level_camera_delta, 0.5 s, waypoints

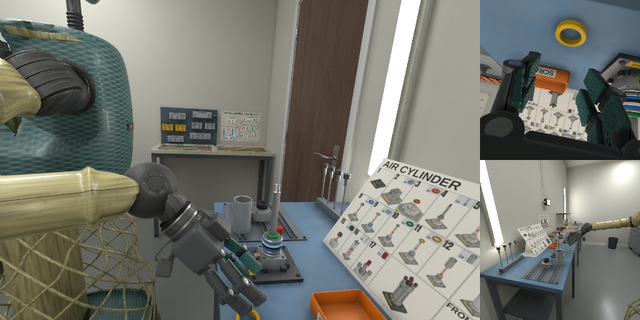R 29 293 322, 71 71 0, 0 0 100, 58. Base. Camera 376, 1 22 97, 100 -6 0

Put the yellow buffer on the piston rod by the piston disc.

R499514500500500500500 B500500500
